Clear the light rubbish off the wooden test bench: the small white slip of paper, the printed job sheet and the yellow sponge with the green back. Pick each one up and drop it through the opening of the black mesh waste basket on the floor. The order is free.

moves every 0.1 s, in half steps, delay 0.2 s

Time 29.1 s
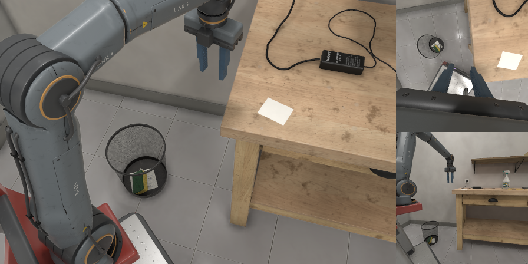C556 R505691424499600501584501446046e442601344

R605520454
R599538457
R590552460
R569560471
R546560480
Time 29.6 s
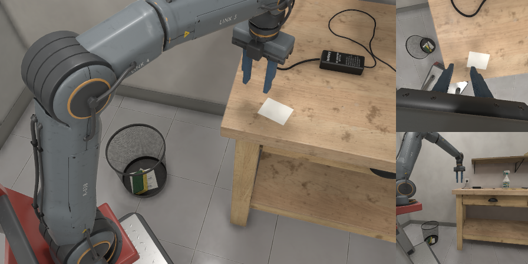C556 R532693412500600500584500445046e453604347

R523548491
R508534497
R500518500
R500508500
hold
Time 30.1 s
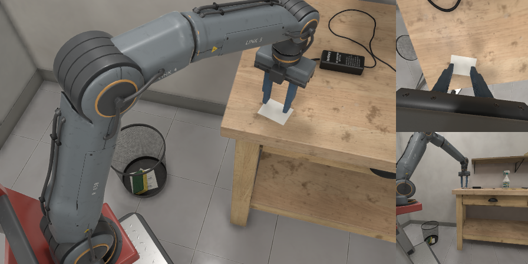C556 R543706408500600500584500445046e461607350

hold
R500504498
R501518496
R501522496
R500518498
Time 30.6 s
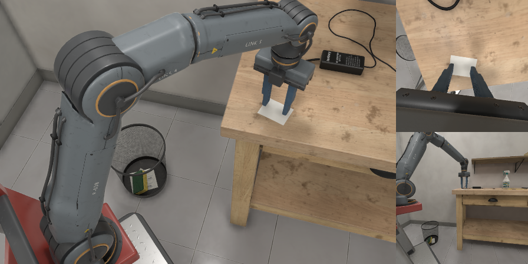C556 R543708408501600500584499445046e461607350

R500510498
R500508500
R500508500
hold
hold
hold
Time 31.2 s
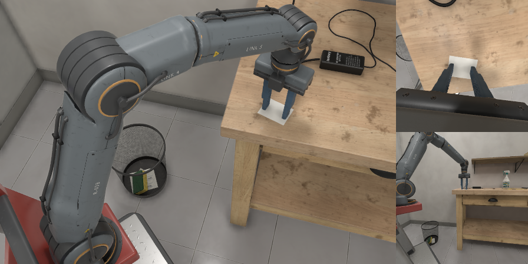C556 R543711407500600500584500445046e462607350

R500508500500500500490
R500506498
R498506498500500500490
R498508496
hold
R498506496498500502490
R498506496498500502490
R498508496500500500490
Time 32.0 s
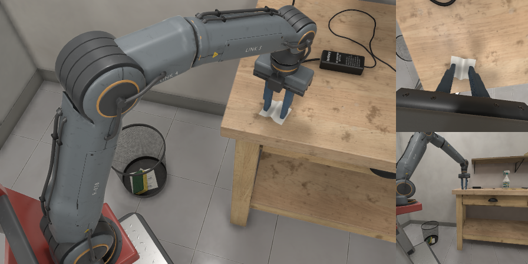C556 R543711407500600500584500445027e461607350

R498508496500500500490
R496508497500500502492
R498506498500500502492
R498506498498502500495
hold
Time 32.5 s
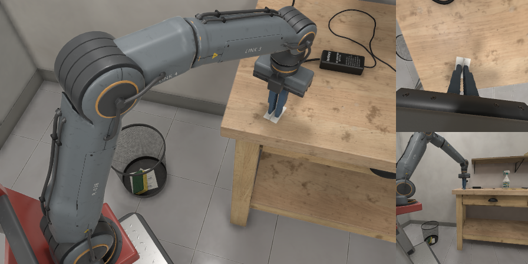C556 R542711406500600501584500445007e461607350

hold
hold
R498492500
R494474501
R489448505
R481432510
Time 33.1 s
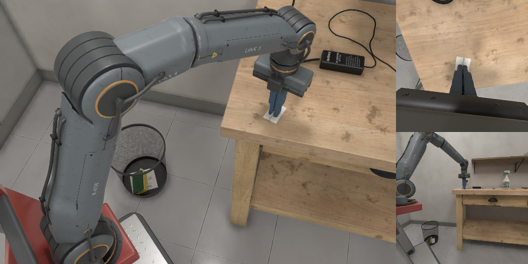C556 R542711406500600500583500445001e461607350

R473432513
R470446514
R473464513
R481478508
R489490505
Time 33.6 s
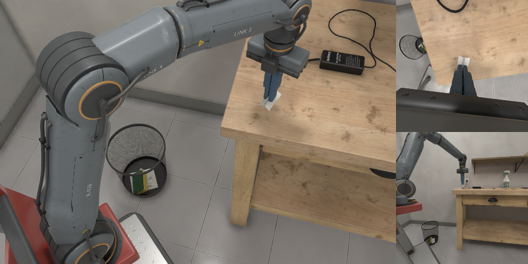C556 R537696408500600500583499445001e455605347

hold
hold
hold
R485494508
R466490516
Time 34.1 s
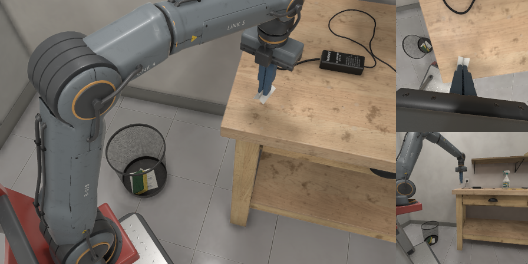C556 R534693410500600500583500445001e453604347

R443482527
R426482536
R409486542
R401496545
R401514547
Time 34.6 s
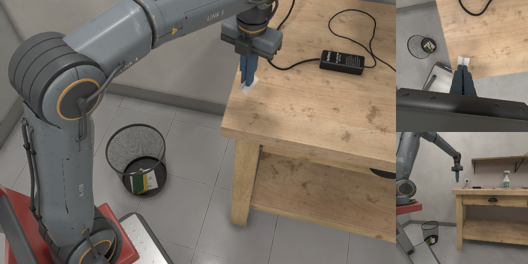C556 R521690416501600500583499445001e448603345

R405532546
R413552541
R418566537
R426578534
R433584531
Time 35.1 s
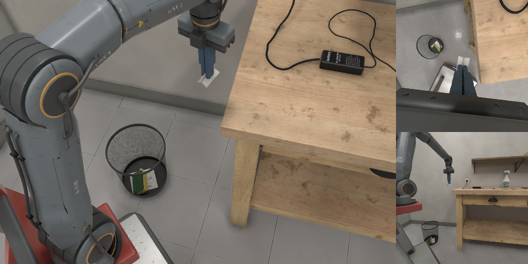C556 R497697427501600499583499445001e440601344

R439590530
R443592527
R445594525
R447594525
R449596525
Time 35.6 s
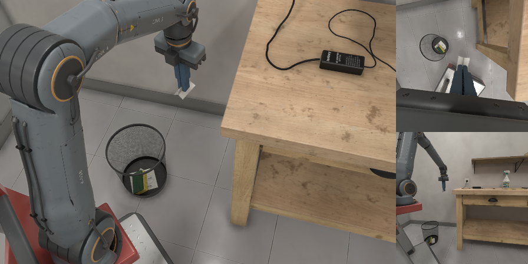C556 R481720435500600499583499445001e440602351

R448598523
R448596523
R448596523
R449596525
R447596525
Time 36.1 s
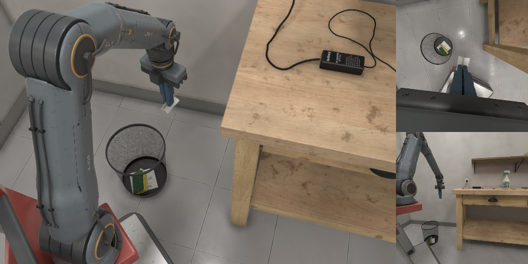C556 R468745442500600499583499445001e441607365

R447594525
R445594525
R443592525
R441590528
R441590528
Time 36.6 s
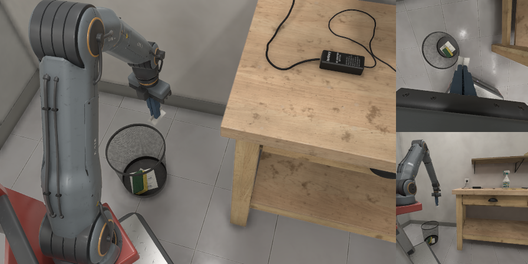C556 R454770448500600499583499445001e440616383

R441592528
R441590528
R441592526
R445594525
R450596522
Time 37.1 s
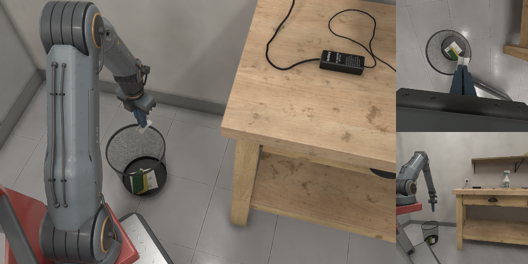C556 R438794456500600499583499445001e434631402

R456600520
R462602517
R470606514
R475604511
R485594506502498500500
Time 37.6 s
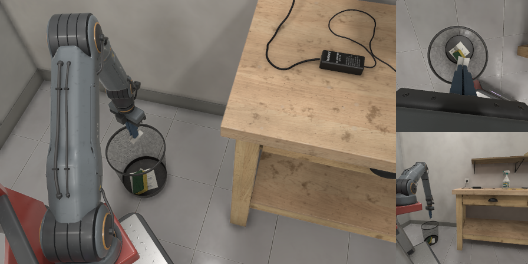C556 R427820461500600499583500445001e427652417

R492576503
R496554502
R498534500500500500540
R500516500500500500540
R500506500500500500540
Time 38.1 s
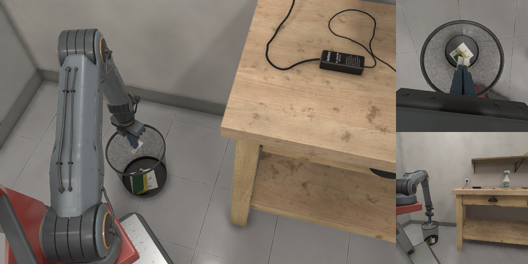C556 R424840463500600500584500445001e424671426

R500502500502500500540
R500500500500500500540
R500500500500500500533
hold
hold
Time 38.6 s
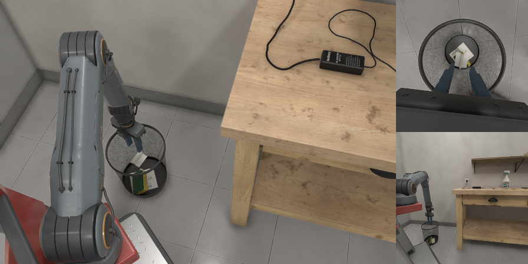C556 R424842463500600500584500445041e424673427

R500498500
hold
hold
hold
hold
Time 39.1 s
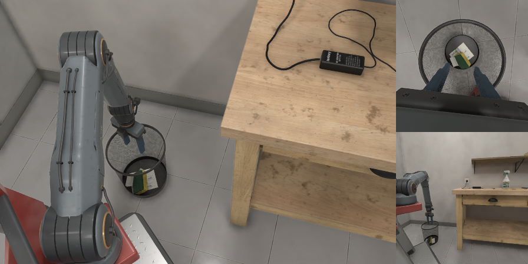C556 R424842463500600500584500445066e424673427

R500482500500500500540
R500460500500500500540
R500432502500500500540
R500418500500500500540
R500414500500500500540
R500426500500500500540
R500446500498500500528
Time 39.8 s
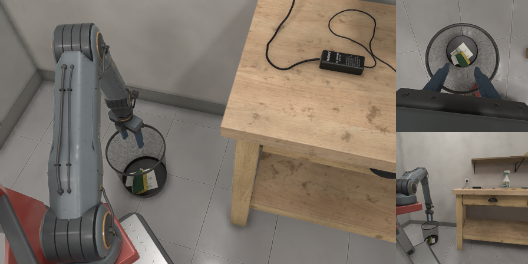C556 R424829463500600500584500445079e424662423

R500464500
R500482500
hold
hold
hold
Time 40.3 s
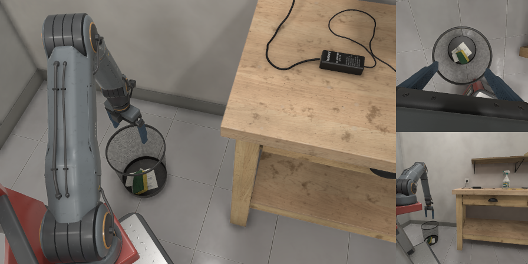C556 R424816463500600500584500445128e424652417

hold
hold
hold
hold
hold
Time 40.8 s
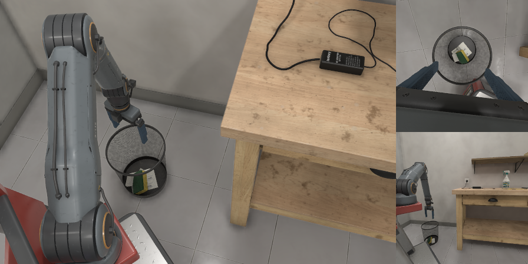C556 R424817463500600500584500445128e424652417

hold
hold
hold
hold
hold
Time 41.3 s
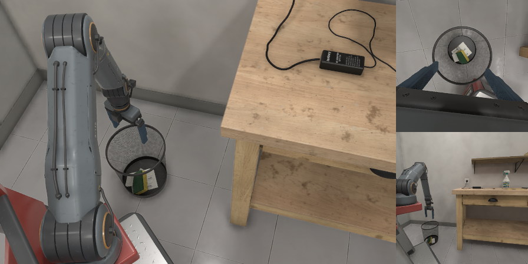C556 R424817463500600500584500445128e424652417

done
